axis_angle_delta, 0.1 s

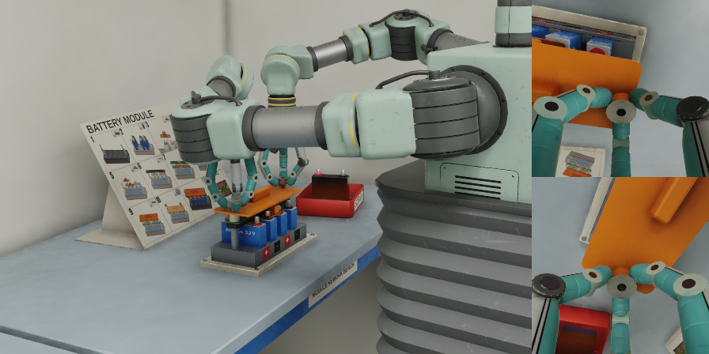R 577 -140 998, 0 0 -100, 100 9 0, 21, tips 0 -18 146, 17 9 146, -16 9 146. L 549 56 995, -1 0 -100, -75 66 1, 21, tips 0 19 146, 16 -9 145, -16 -9 145. Base. Camera -409 1163 1392, 60 -76 -23, -79 -62 -2

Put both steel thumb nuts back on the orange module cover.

right position: 0.0 0.0 0.0; rotation: 0.00 0.00 -1.00 5.5; gripper: 0.6; thumb: 0.0 0.9 -0.4; index: -1.6 -0.8 -0.9; middle: 1.4 -0.6 -0.7
left position: 0.1 0.0 0.0; rotation: -0.04 -0.03 -1.00 5.5; gripper: 0.6; thumb: 0.0 -1.6 -0.8; index: -1.6 1.0 -1.0; middle: 1.8 1.2 -1.0
base: 0.0 0.0 0.0
